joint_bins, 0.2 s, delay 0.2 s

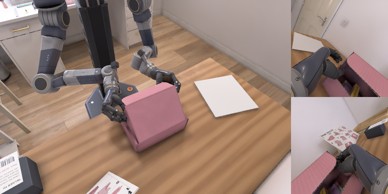R joints 35 45 -91 100 -41 -79 157, 603 -107 111, 92 34 -19, 38 -90 20, 0, tips 18 37 124, 25 54 127, 6 50 124, -10 43 56, -22 42 51. L joints 31 15 -67 106 -60 -60 138, 570 110 107, 92 -33 -20, -37 -91 -21, 28, tips 16 -27 124, 23 -70 125, 6 -70 125, -10 -40 62, -22 -39 56. Torso joints 457. Base. Camera 930 -204 639, -55 31 -77, 46 89 2

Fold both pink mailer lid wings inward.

128 128 128 128 128 128 128 0 128 128 128 128 128 128 128 128 128 128 128 128 128 128 128 153 122 135 149 189 155 37 70 128 128 128 128 128 128 128 128 128 128 128 129 128 128 129 128 128 128 128
